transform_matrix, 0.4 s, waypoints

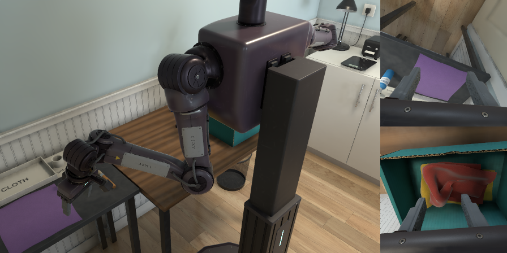R 365 -426 900, 13 -10 -99, 0 100 -10, 55. L 234 501 990, 27 10 -96, -35 94 -1, 72. Base. Camera -505 721 1720, 62 -56 -55, -67 -74 0
right matrix: -0.992 0.005 0.126 0.365 -0.008 0.995 -0.095 -0.426 -0.126 -0.096 -0.987 0.900; gripper: 0.055
left matrix: -0.895 -0.352 0.275 0.234 -0.339 0.936 0.097 0.501 -0.291 -0.006 -0.957 0.990; gripper: 0.072
base: 0.000 0.000 0.000

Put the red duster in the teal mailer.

right matrix: -0.997 0.006 0.073 0.380 -0.006 0.988 -0.152 -0.456 -0.073 -0.152 -0.986 0.856
left matrix: -0.895 -0.353 0.274 0.235 -0.339 0.936 0.098 0.501 -0.291 -0.005 -0.957 0.990
